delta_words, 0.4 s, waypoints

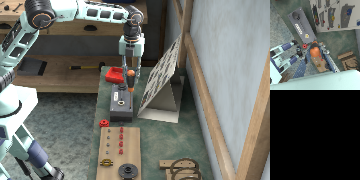R 4 813 1298, 0 100 0, 98 0 -18, 32. Base. Camera 1051, 1 56 83, 100 -3 0

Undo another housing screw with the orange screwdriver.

R right 3 down 3 away 1 ccw 56 close 32 B500500500
